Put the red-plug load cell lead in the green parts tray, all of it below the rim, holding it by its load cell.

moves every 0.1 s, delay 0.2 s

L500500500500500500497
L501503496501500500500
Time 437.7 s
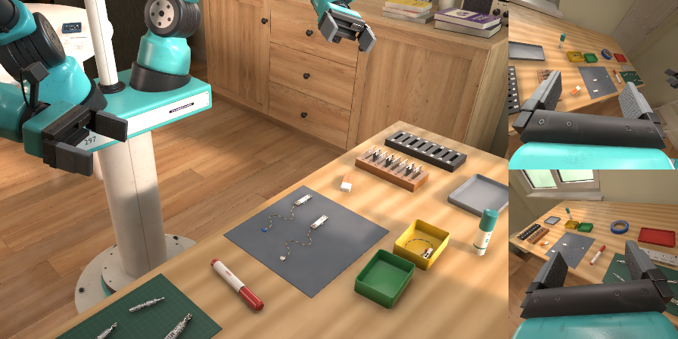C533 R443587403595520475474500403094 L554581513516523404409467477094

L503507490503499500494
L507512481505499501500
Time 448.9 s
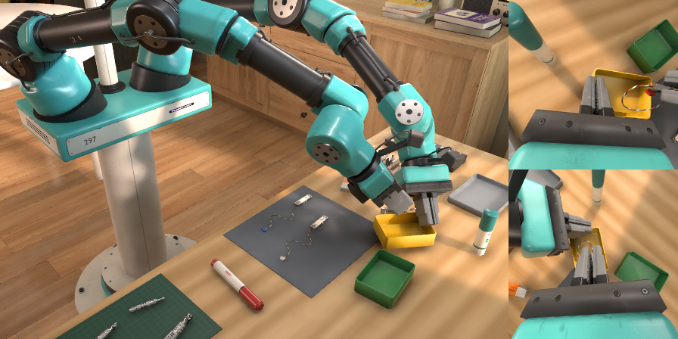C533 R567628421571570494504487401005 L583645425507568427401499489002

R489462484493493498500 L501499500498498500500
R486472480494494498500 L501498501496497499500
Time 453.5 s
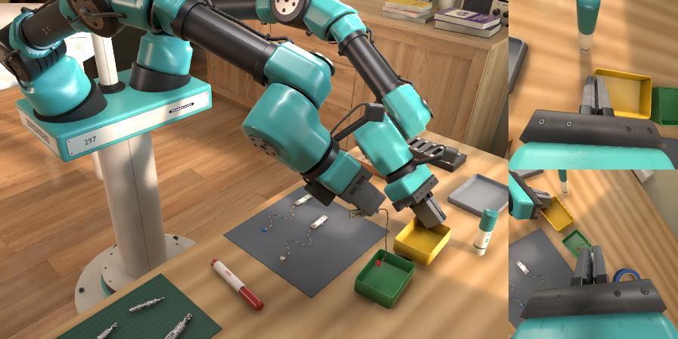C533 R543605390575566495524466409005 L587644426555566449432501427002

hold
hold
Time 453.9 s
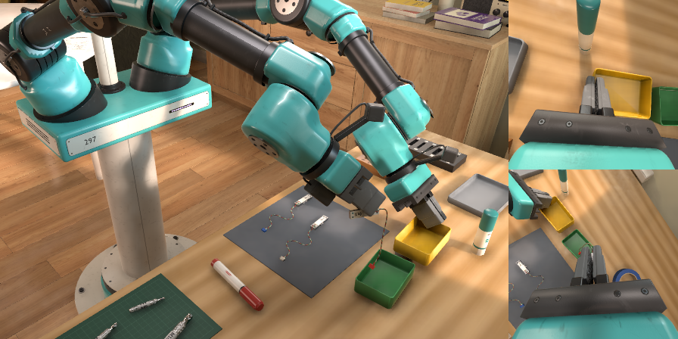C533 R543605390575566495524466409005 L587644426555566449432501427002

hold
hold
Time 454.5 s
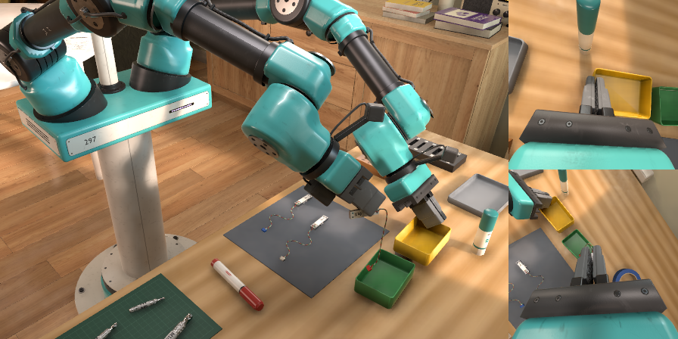C533 R543605390575566495524466409005 L587644426555566449432501427002

hold
hold
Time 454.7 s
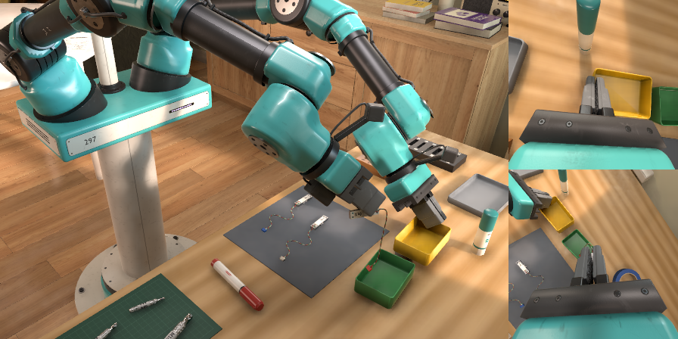C533 R543605390575566495524466409005 L587644426555566449432501427002

R501505499499498501500 L500502500501499502500
R502511498499496502500 L500505500502498503500
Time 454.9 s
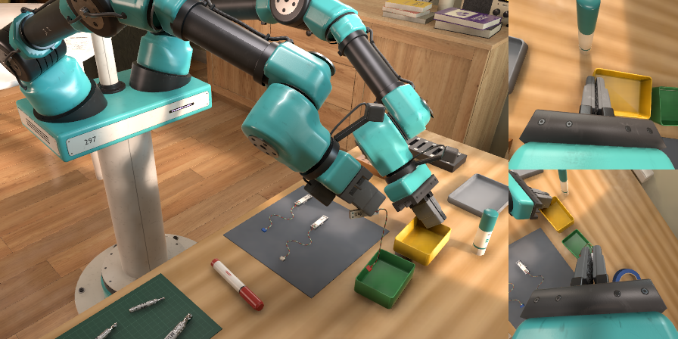C533 R543605390575566495524466409005 L587644426555566449432501427002

R501513498499496502500 L501506500
R499511498499496501500 L500505500
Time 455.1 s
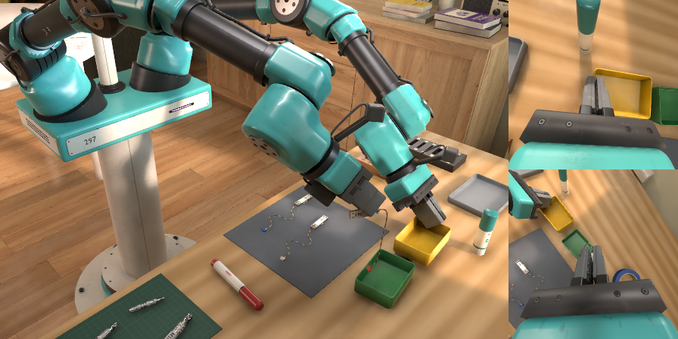C533 R543606389574567495525466409005 L587645426555567450433500426002

R497510498500498501500 L500504500
R495508497 L500503500500500500514
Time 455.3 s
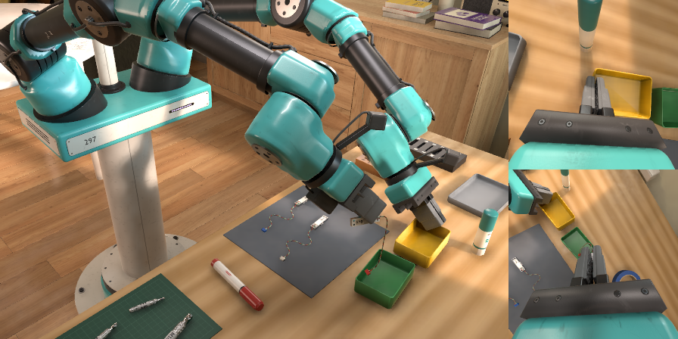C533 R544609389573568497528466411005 L587646426554569452433500425002

R494507498
R495510499
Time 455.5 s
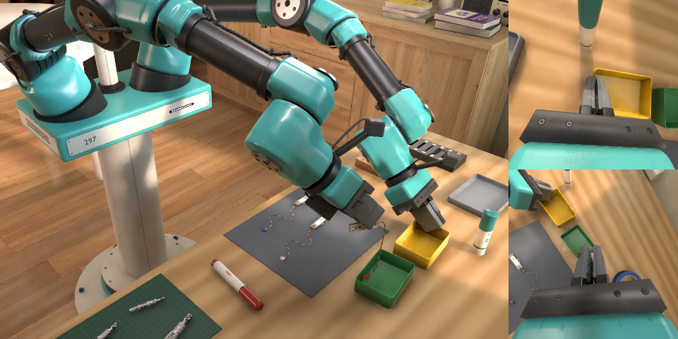C533 R543611389573569499531466411005 L587647426554569452433500425002

R498514500 L500500500
R502518501 L500499500
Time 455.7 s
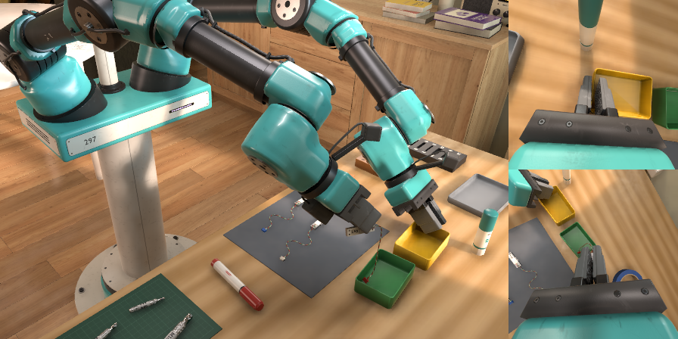C533 R542613388573569498530466411005 L587647426554569452433500425015

R508521502 L499494501
R513523503 L498488502500501500500
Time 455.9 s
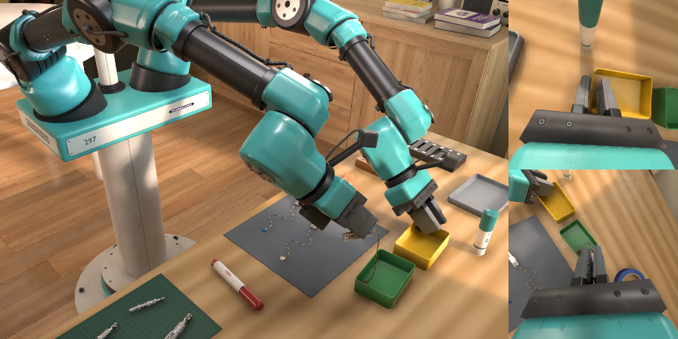C533 R541616388573569498530466411005 L587647426554569452433500425016

R517524504 L495481505
R518524504 L492477509501501501508
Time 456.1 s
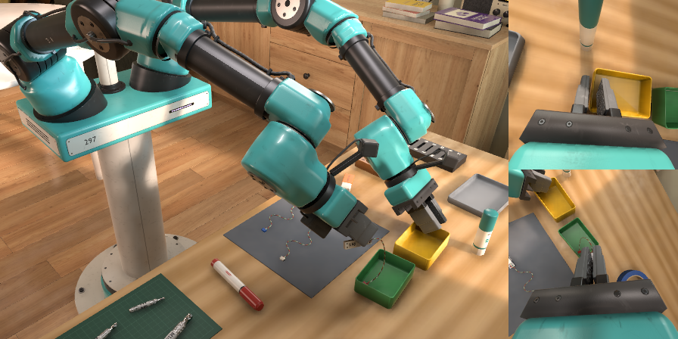C533 R543620388573569499530466411005 L587646426554569452433500425016

R518524505 L488473516502502502500
R518524504500499500500 L485474522503502503512
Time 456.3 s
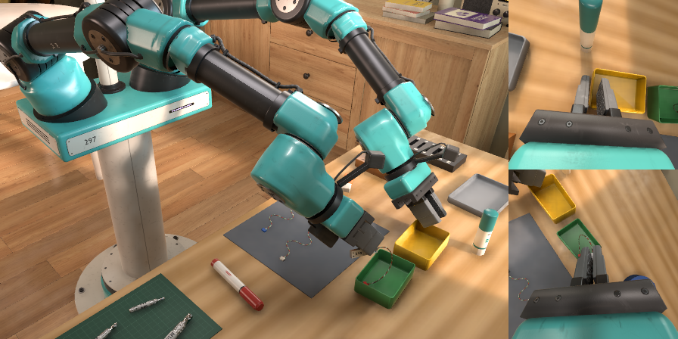C533 R546626389573569499530466411005 L586643427554569451433500426016

R518523504 L484475523502502503500
R516522503 L486480520502502502500
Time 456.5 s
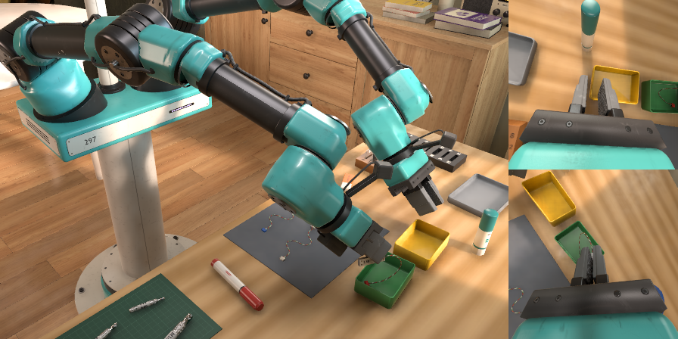C533 R550631390573569499531466411005 L584637431552570451432500427024

R512518502 L490486515502501501500
R507517502500501500500 L493491510
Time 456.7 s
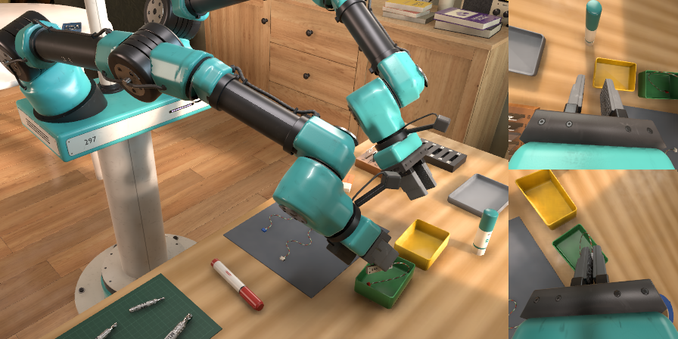C533 R554636391572569500532466411005 L580631436550572452431500428028

R503516501 L496496505501500501500
R501515500 L499498501500500501503
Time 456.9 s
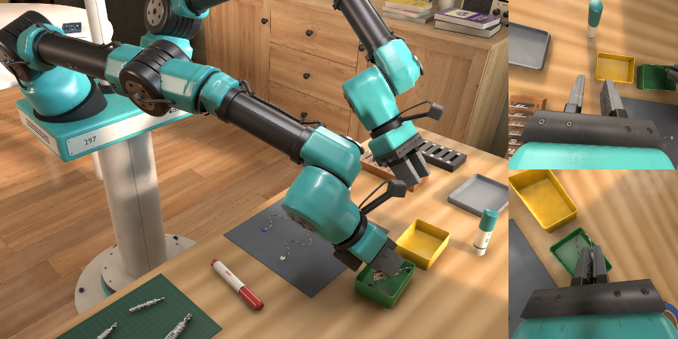C533 R557640391572569499532466411005 L578628439550573452430501428028

R500513499
R500511500
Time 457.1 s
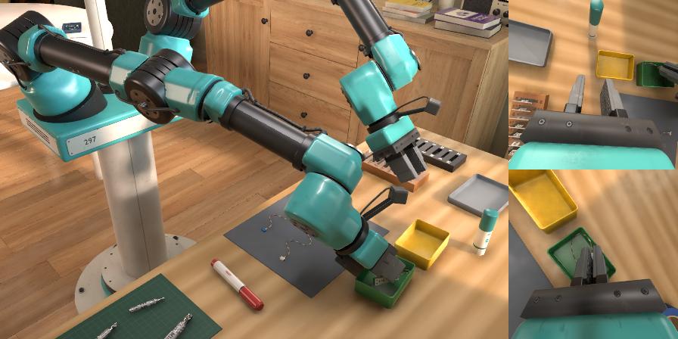C533 R558644392572569499531466411005 L577626441549573453430501428028

R500506500
hold
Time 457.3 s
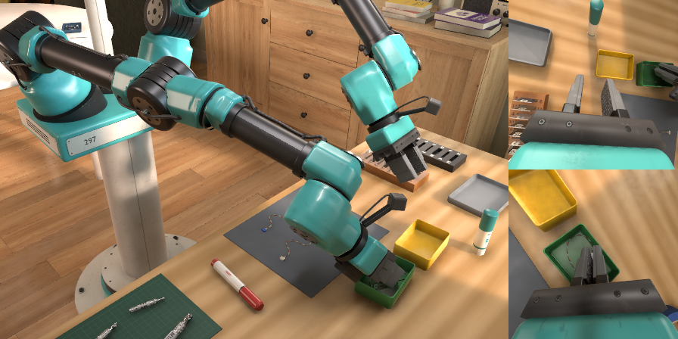C533 R558647392572569499531466411005 L577626441549573453430500428031

hold
hold
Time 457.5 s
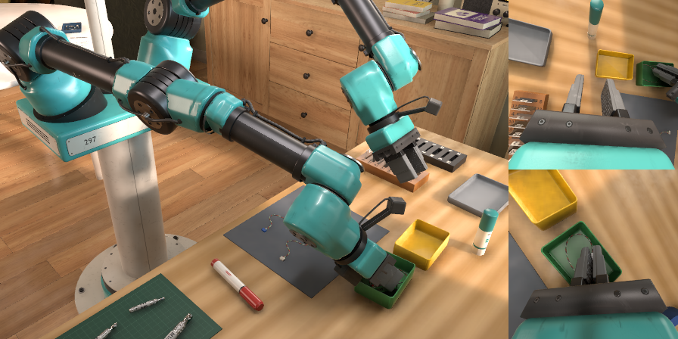C533 R558648392572569499531466411005 L577626441549573453430500428031

hold
hold
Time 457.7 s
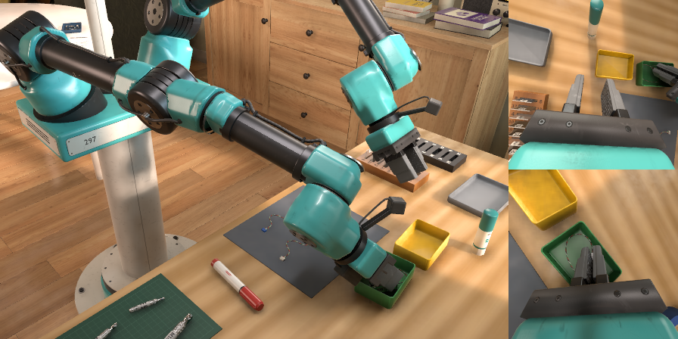C533 R558648392572569499531466411005 L577626441549573453430500428031

hold
hold
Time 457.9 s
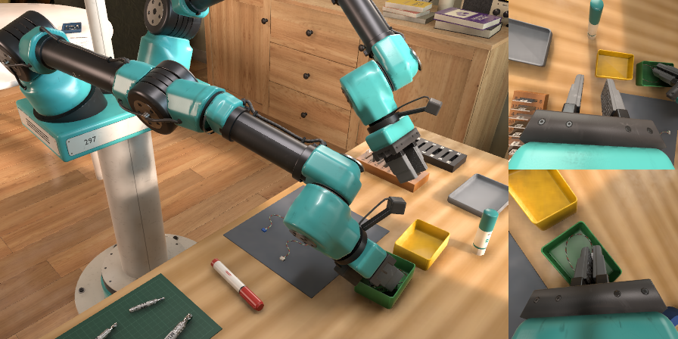C533 R558648392572569499531466411005 L577626441549573453430500428031

hold
hold
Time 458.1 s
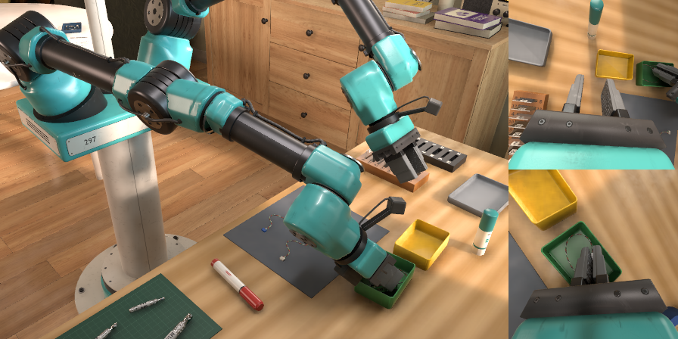C533 R558648392572569499531466411005 L577626441549573452430500428031

R500501500500500500510
R500501500500500500508
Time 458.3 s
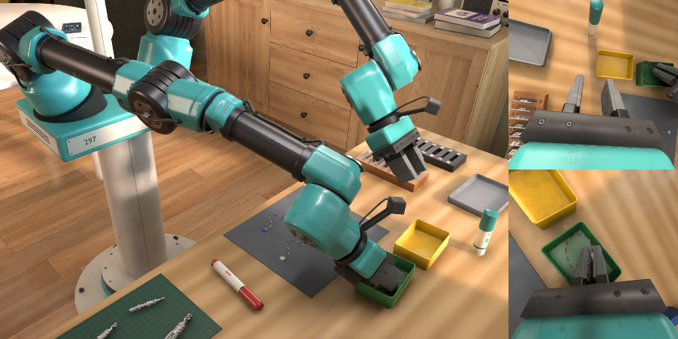C533 R558648392572569499531466411005 L577626441549573453430500428031

hold
hold
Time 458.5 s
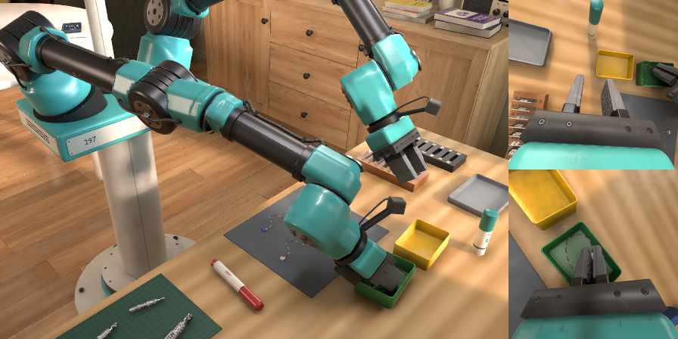C533 R558648391572569499531466411006 L577626441549573453430500428031

R500500501
R499494501
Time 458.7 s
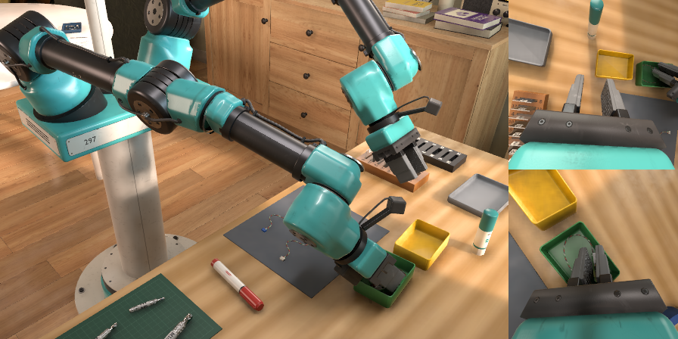C533 R558648391573569499531466411011 L577626441549573452430500428031

R499486501
R498478500
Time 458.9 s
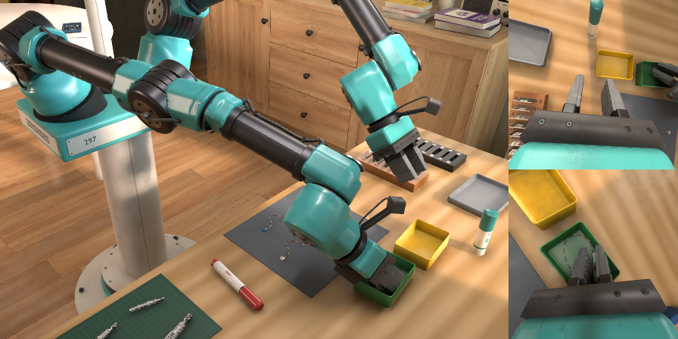C533 R558648391573569499531466411012 L577626441549573453430500428031

R495476500
R489475502501499502500
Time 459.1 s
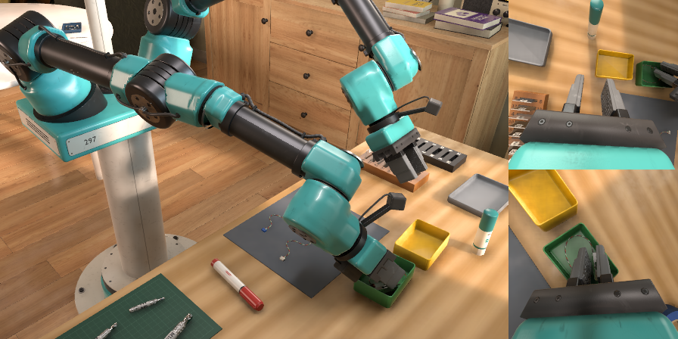C533 R558645392573569499531466411013 L577626441549573452430500428031

R481475504503498504505
R473474506504498505500
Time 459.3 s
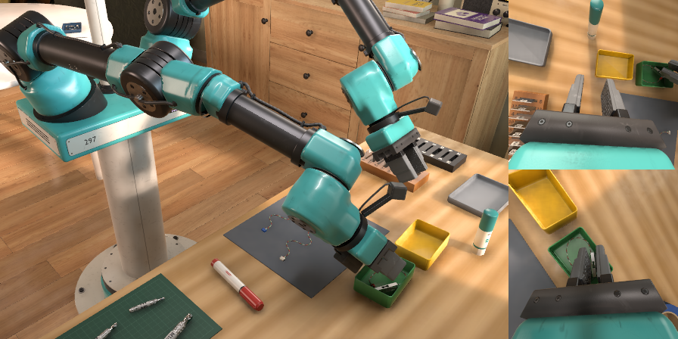C533 R557640392573569499531466411013 L577626441549573452430500428031

R467474507504498506508
R468476507504498505500
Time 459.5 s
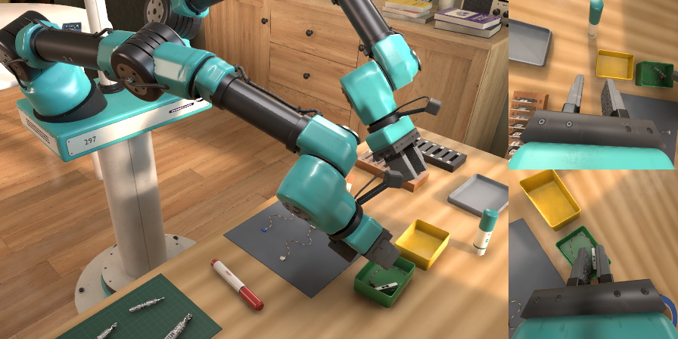C533 R553634393571571501533469411013 L577626441549573452430500428031

R473480506503499504500
R481486504502499503500
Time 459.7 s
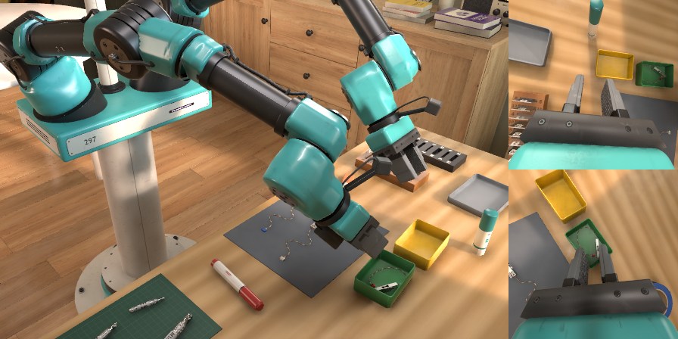C533 R546628394568573504535473410021 L577626441549573452430500428031

R488490502
R494497501501500501500
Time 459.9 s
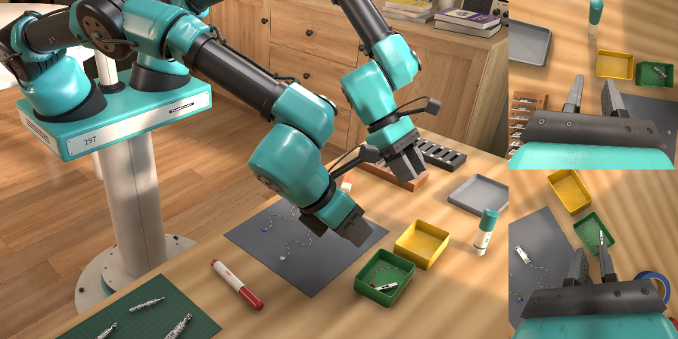C533 R540624396566575506536476410021 L577626441549573452430500428031

R499499501
hold
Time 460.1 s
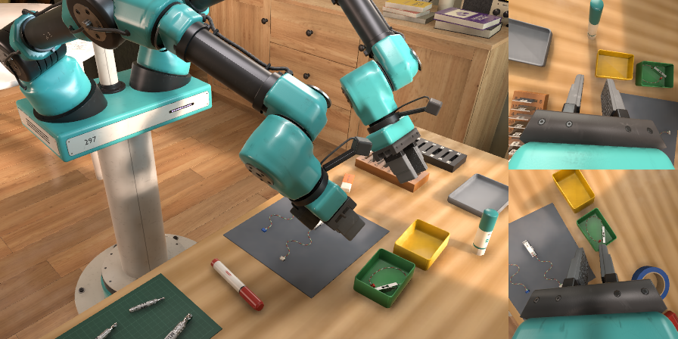C533 R537622396565576507537477410021 L577626441549573452430500428031

hold
hold
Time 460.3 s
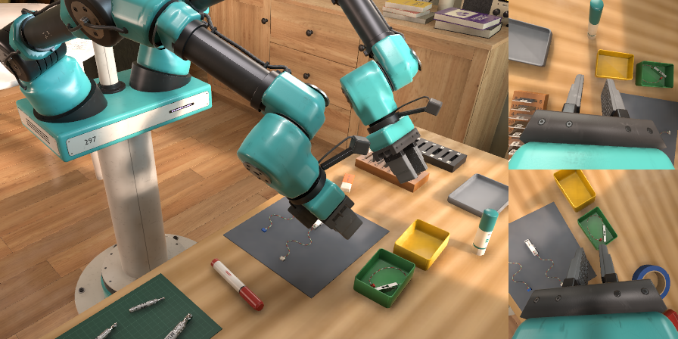C533 R536621397564576507537477410021 L577626441549573452430500428031

hold
hold
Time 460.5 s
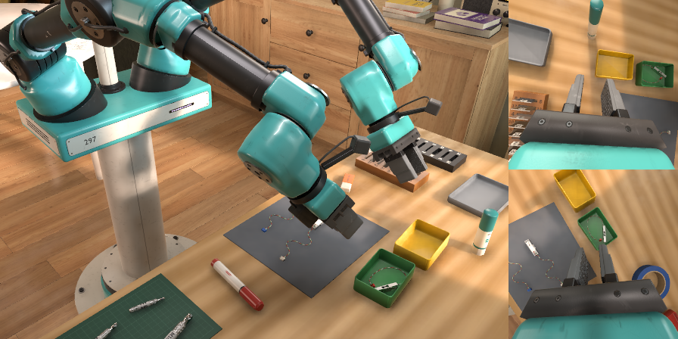C533 R536621397564576507537477410021 L577626441549573452430500428031

hold
hold
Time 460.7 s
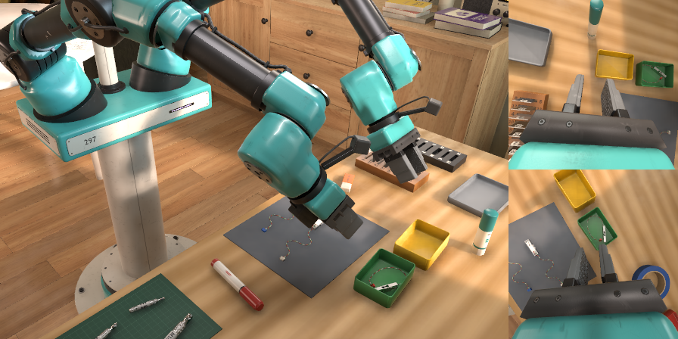C533 R536621397564576507537477410021 L577626441549573452430500428031

hold
hold
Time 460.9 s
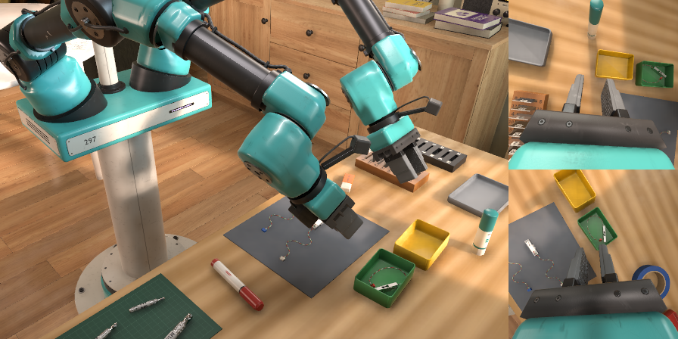C533 R536621397564576507537477410021 L577626441549573453430500428031

hold
hold
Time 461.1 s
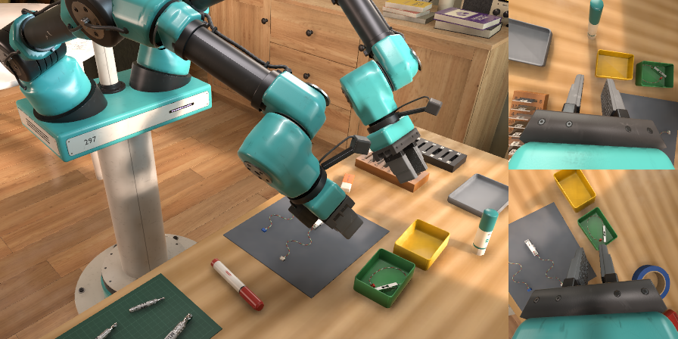C533 R536621397564576507537477410021 L577626441549573453430500428031

done
